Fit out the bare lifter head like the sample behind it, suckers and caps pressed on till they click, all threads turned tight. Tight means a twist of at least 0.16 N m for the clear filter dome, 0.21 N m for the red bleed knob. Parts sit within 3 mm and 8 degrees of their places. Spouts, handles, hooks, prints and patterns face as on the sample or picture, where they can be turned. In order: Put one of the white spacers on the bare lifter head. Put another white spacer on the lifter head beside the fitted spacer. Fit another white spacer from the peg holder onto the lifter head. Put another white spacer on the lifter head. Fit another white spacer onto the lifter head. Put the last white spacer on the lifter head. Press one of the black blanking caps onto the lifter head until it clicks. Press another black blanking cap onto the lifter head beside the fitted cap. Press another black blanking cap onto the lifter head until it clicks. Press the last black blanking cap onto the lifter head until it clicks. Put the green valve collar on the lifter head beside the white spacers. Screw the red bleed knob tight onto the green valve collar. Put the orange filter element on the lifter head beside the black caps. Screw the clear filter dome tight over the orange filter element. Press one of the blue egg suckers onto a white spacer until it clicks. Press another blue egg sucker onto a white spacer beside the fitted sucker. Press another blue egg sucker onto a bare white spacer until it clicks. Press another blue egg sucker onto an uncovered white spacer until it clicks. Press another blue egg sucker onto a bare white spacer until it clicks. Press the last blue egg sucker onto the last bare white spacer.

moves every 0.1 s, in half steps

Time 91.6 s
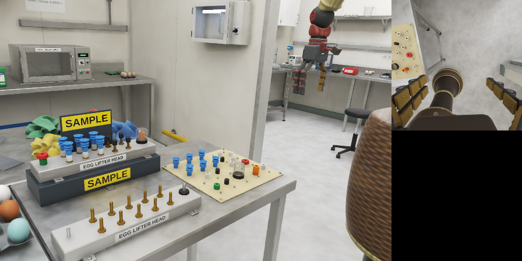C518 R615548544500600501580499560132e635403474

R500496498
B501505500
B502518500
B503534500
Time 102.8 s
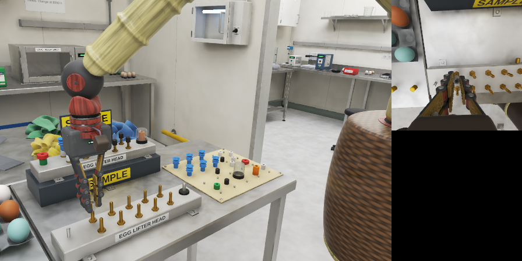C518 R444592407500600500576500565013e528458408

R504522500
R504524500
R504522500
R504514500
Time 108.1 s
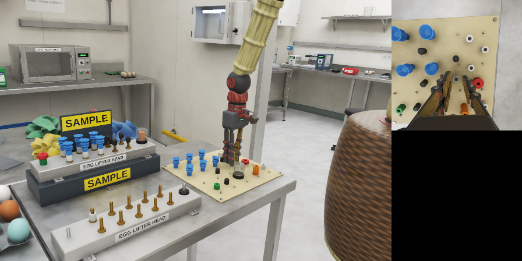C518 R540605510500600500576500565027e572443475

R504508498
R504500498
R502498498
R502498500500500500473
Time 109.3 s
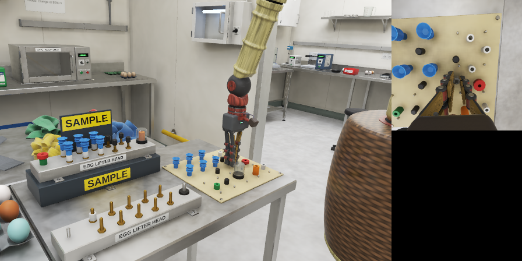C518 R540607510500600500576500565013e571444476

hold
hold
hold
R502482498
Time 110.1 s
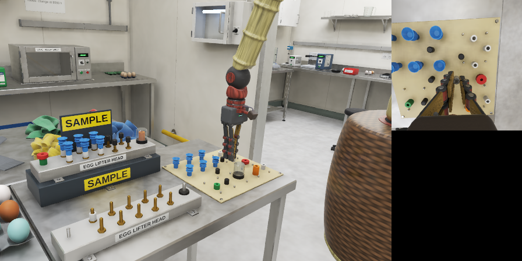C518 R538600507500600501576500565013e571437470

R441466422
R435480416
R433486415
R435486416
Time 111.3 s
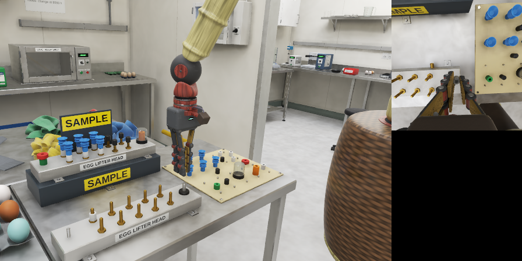C518 R496590453500600501576499565013e550433434

R433486413
R435488414500500500500
R433488413
R435488414
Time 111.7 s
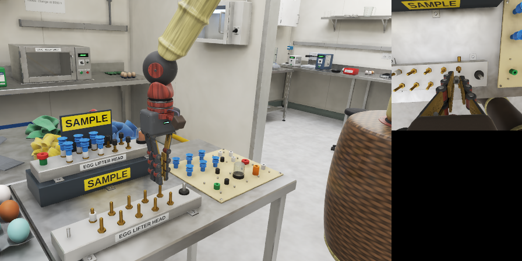C518 R479587433501600501576499565013e544436422

R435486414
R435486414
R435486416
R437490418
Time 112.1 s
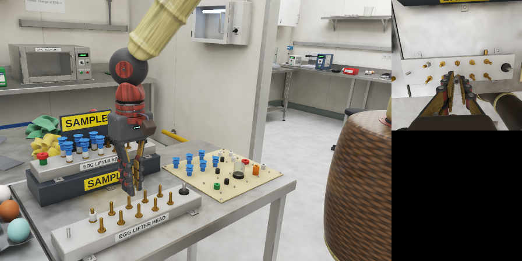C518 R465585414501600501576499565013e538441411

R441494422
R452502434
R464508451
R479514471
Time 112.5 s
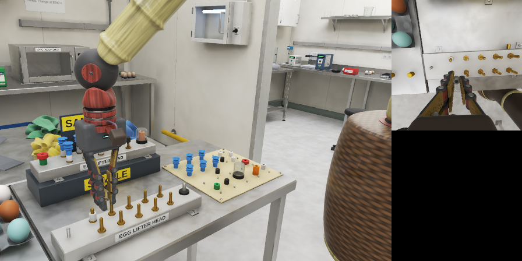C518 R454586400501600501576499565013e534448404

R492512488
R502508498
hold
hold
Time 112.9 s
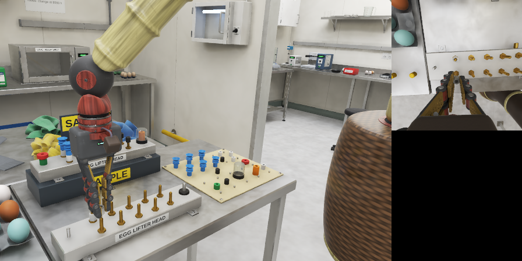C518 R452589398500600500576500565013e532451403

hold
R504502498
R504510498
R504514498
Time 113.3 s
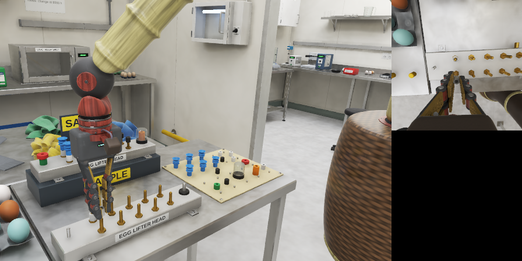C518 R452590398500600500576500565013e532452403

R502516498
R502518500
R504522500
R504522500
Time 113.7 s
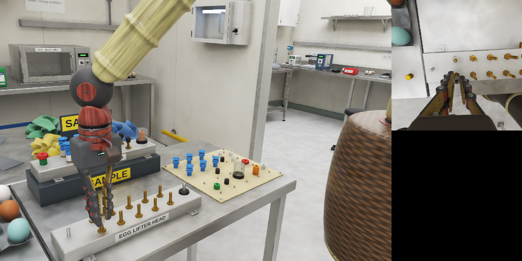C518 R452595398500600500576499565013e531455403

R504522500
R504516500
R504506500
hold
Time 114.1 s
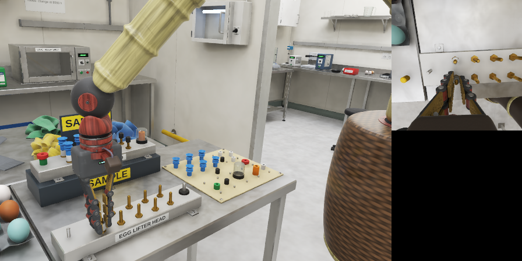C518 R452599398500600500576500565013e530458403

hold
hold
R502496498500500500514
hold
hold
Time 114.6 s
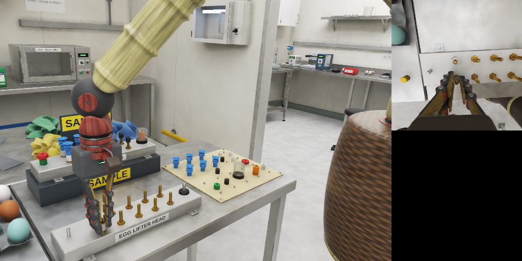C518 R452599398500600500576500565016e530458403

hold
R504496500
hold
R504494500
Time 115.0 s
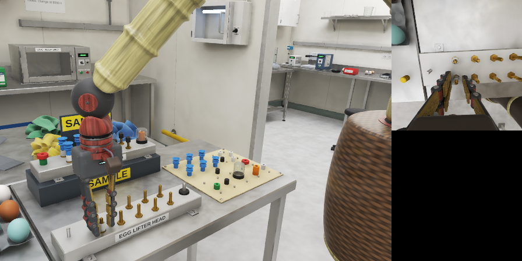C518 R452599398500600500576500565027e530458403

R502482500
R504468502
R510452512
R521448529
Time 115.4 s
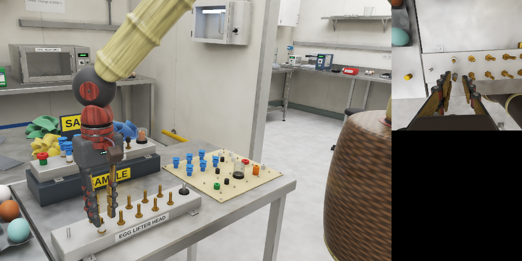C518 R453592400500600500576500565027e531453403

R536458557
R553476584
R560492598
R560498598
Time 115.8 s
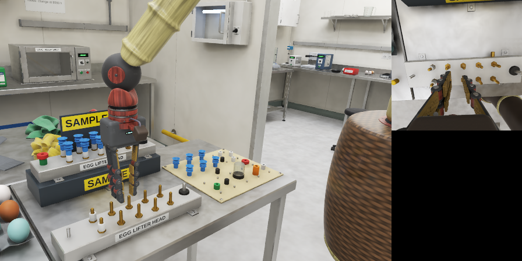C518 R462588415500600500576500565027e537444412

R560500596
R560500596
R560500598
R560500598
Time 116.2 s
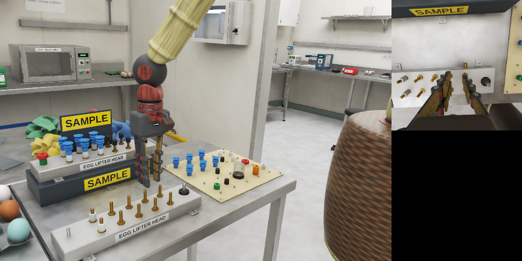C518 R476589439500600500576500565027e542440424

R560498598
R560500598
R560500598
R558500598
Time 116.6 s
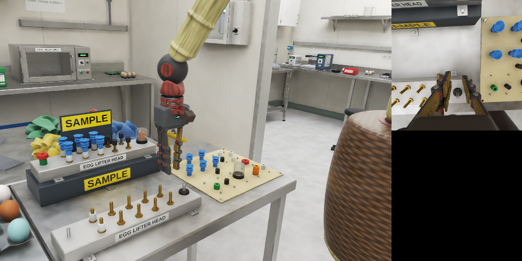C518 R488590460500600500576500565027e547437437

R560500596500500500500
R560500596
R558498598
R558500598
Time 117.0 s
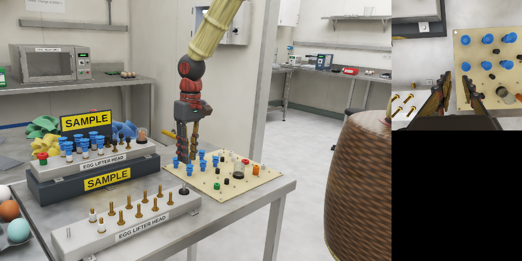C518 R500591481500600499576501565027e554437450

R560500598
R560500598
R558500598
R558500598
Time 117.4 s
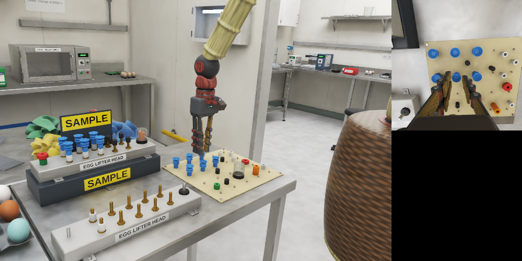C518 R513592502500600499576501565027e561438462

R558500598
R560500596
R559502594
R555504590
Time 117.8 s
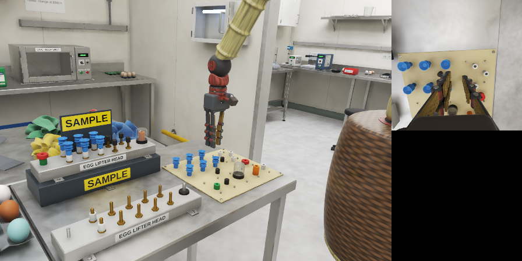C518 R523592520500600500576500565027e569440474

R547512574
R536516557
R521520533
R509516514
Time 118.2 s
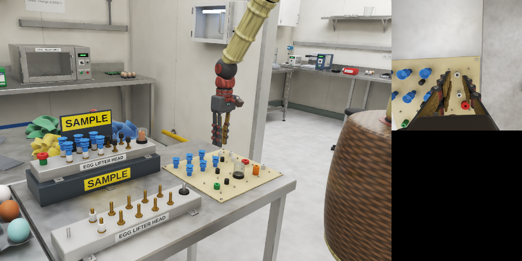C518 R531597534500600500576500565027e572445482

R504510502
R502500498
hold
hold
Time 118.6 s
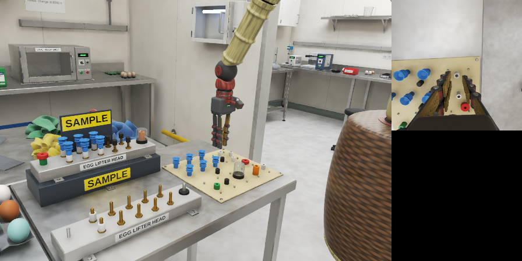C518 R531598534500600500576500565027e572447482

R504512500
R504526498
R504536498
R502534498
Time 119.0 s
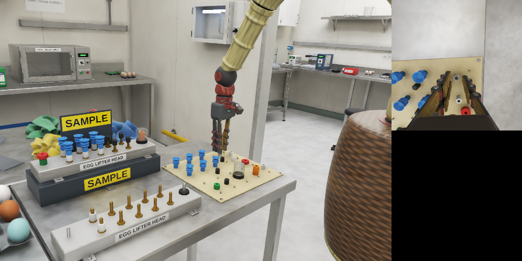C518 R531604534500600500576500565027e571450484

R502522500
R502510498
hold
R504498498
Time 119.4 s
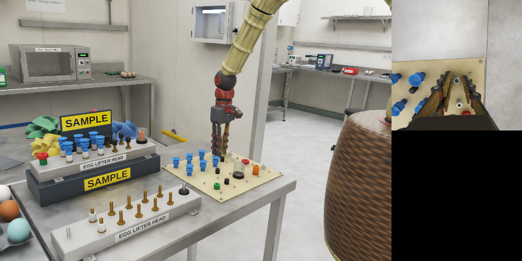C518 R531607534500600500576500565027e571453484

hold
R504498500500500500473
hold
hold
R502496498
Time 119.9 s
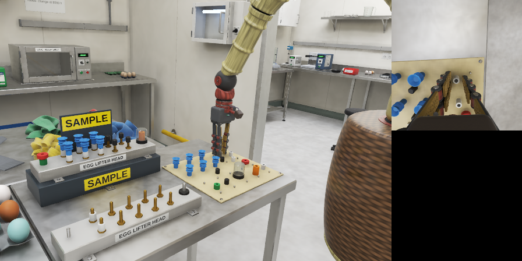C518 R531607534500600500576500565027e571453484

hold
hold
hold
hold
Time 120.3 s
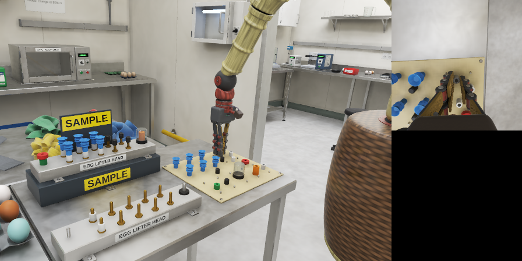C518 R531607533500600500576500565014e571453484

hold
R502496500
hold
hold
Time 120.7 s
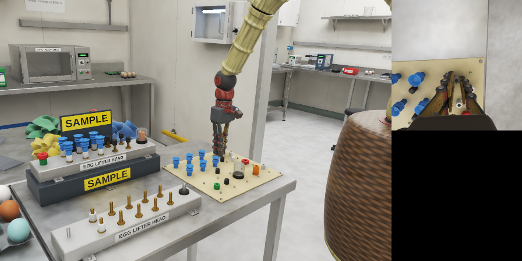C518 R531607534500600500576500565013e571453484

hold
hold
R502482498
R500468496
R489450480
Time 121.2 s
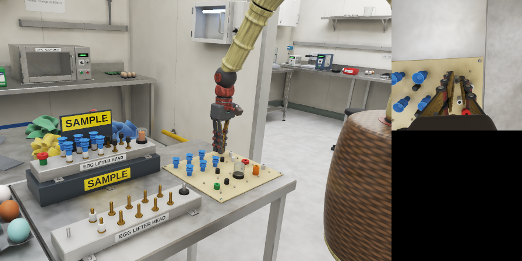C518 R531603533500600501576500565013e571451483

R476444455
R459450432
R447466416
R443480410
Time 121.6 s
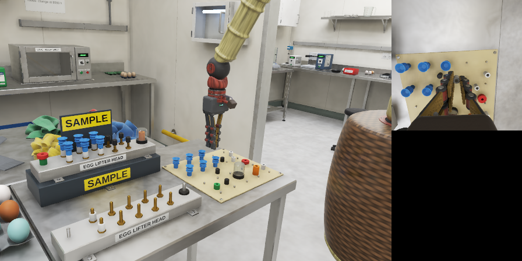C518 R521594518500600501576499565013e567442474

R443488408
R443490410
R445490408
R445488408
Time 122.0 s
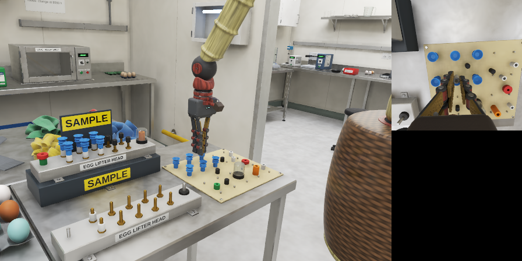C518 R508593498501600501576499565013e560439463

R443488408
R443490410
R443490410
R443488410
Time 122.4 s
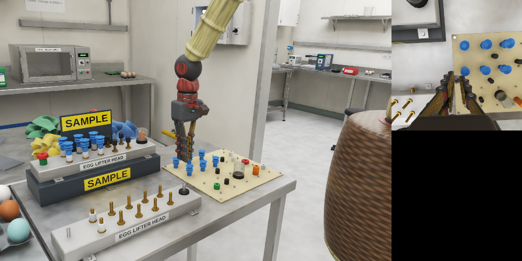C518 R495591479500600501576499565013e553438451

R443488410
R443490408
R443490408
R443488408
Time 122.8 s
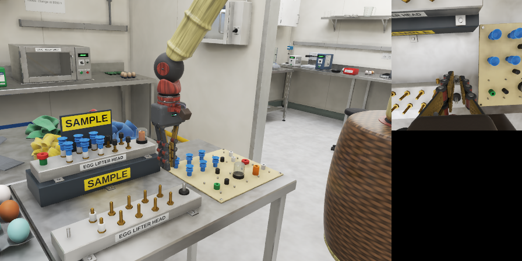C518 R484590462500600501576499565013e547439439

R441488410
R441488410
R445490410
R443488410
